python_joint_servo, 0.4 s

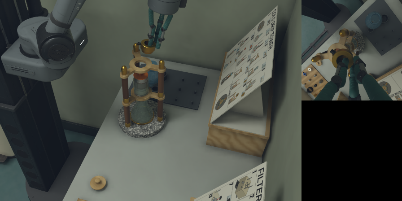R joints 37 -73 23 87 -28 97 4, 443 105 1126, -15 -8 -99, -5 100 -7, 16. Torso joints 831. Camera 726 -842 1852, -21 67 -72, 95 30 0
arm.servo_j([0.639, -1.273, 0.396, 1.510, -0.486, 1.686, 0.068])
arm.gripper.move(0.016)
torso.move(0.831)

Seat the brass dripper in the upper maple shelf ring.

arm.servo_j([0.683, -1.262, 0.377, 1.561, -0.487, 1.711, 0.182])
arm.gripper.move(0.008)
